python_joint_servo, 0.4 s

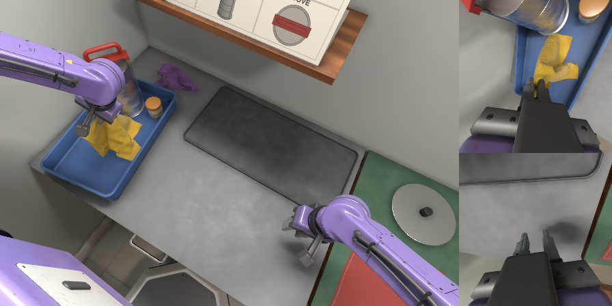R joints 93 48 56 106 -69 -57 56, 444 -165 87, -5 25 -97, 18 -95 -26, 30. L joints 141 60 12 122 -75 -89 86, 387 422 178, -6 44 -89, 14 -88 -45, 10. Torso joints 833. Base. Camera 219 -79 798, 40 22 -89, 55 -84 4
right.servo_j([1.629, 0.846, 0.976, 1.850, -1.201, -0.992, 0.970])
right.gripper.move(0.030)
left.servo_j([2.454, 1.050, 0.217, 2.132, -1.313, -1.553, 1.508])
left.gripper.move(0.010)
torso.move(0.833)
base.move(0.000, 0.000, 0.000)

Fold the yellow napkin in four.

right.servo_j([1.629, 0.846, 0.976, 1.851, -1.200, -0.993, 0.969])
left.servo_j([2.542, 1.043, 0.194, 2.160, -1.241, -1.627, 1.517])
left.gripper.move(0.007)
